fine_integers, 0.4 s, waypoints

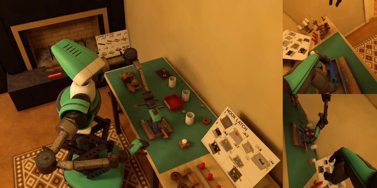R 444 -318 183, 74 20 -65, 25 81 53, 20, tips 15 22 124, 15 71 125, 6 43 74, -10 40 66, -21 40 59. L 489 -44 58, -1 0 -100, -56 83 1, 61, tips 15 -6 124, 24 -83 125, 6 -83 125, -10 -43 56, -22 -42 51. Base. Camera 482 -1171 1389, -5 74 -68, 100 4 -3
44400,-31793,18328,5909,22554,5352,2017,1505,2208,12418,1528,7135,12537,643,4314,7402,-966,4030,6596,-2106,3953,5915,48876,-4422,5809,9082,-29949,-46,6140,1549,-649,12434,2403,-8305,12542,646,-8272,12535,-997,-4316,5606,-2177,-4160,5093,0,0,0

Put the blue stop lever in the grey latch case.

44396,-31782,18335,5885,22563,5348,2065,1516,2187,12421,1525,7165,12533,637,4349,7343,-968,4029,6603,-2170,3952,5858,48829,-4387,4742,9078,-29956,-52,4684,1632,-2748,12248,2285,-7209,12437,627,-7335,12345,-1009,-4341,5595,-2137,-4160,5087,2,-14,4
